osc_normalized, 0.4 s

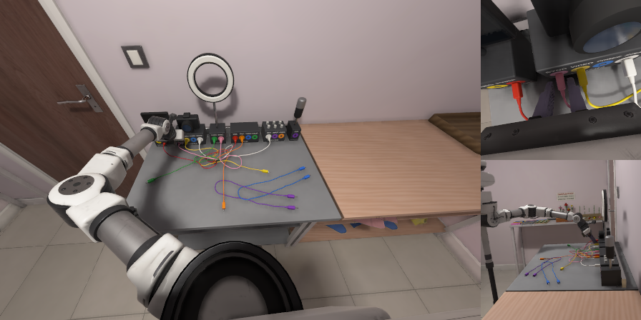R 916 257 849, 53 -1 -85, -3 -100 0, 23. Base. Camera 249 -7 1412, 67 -6 -74, -9 -100 0

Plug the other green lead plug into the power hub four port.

[-0.140, 0.016, 0.126, -0.001, 0.000, 0.133, 0.59, 0.000, 0.000, 0.000]
